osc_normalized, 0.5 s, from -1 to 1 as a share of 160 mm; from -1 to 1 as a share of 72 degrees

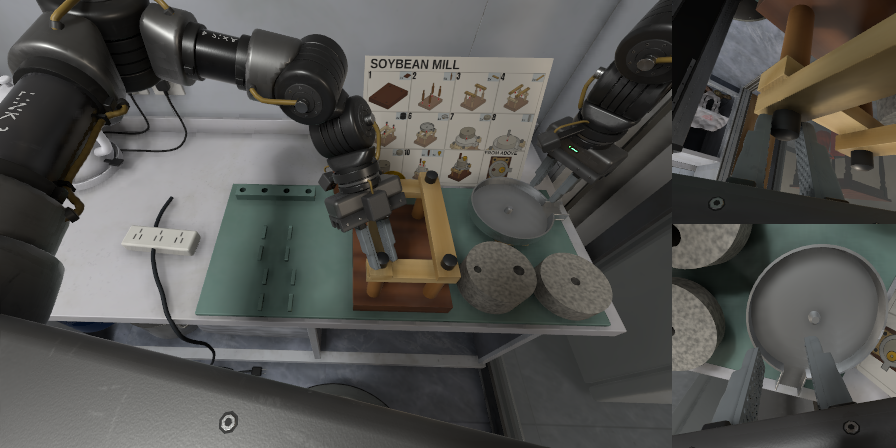R 592 -298 937, 0 0 -100, 76 65 0, 35. L 372 -7 944, -49 -42 -76, 65 -76 0, 22. Base. Head 12 55. Camera 121 15 1381, 56 12 -82, 21 -98 0

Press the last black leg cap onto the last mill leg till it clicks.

[0.000, 0.000, 0.000, 0.000, 0.000, 0.000, 0.37, 0.004, 0.002, 0.013, -0.008, 0.002, -0.002, 1.00, 0.000, 0.000, 0.000, 0.000, 0.000]
